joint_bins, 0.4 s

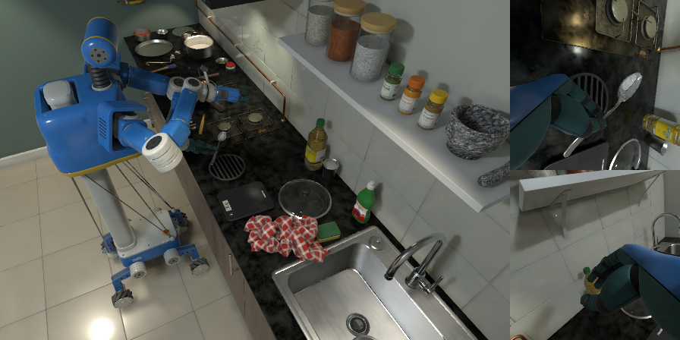R joints 72 100 -49 139 47 -73 148, 554 -278 1324, 78 40 -49, 50 -86 9, 22, tips 15 29 124, 21 66 125, 4 65 125. L joints 76 -2 -87 103 19 -102 -111, 428 -230 1035, 84 -54 -9, -20 -45 87, 0, tips 15 -40 124, 20 -52 126, 4 -51 125. Torso joints 687. Base. Camera 57 -1369 2105, 32 62 -71, 90 -44 1

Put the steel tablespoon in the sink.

129 127 128 128 128 127 128 61 128 128 128 128 128 128 128 128 128 128 129 128 129 128 128 128 0 128 128 128 129 125 129 128 128 128 128 129 111 128
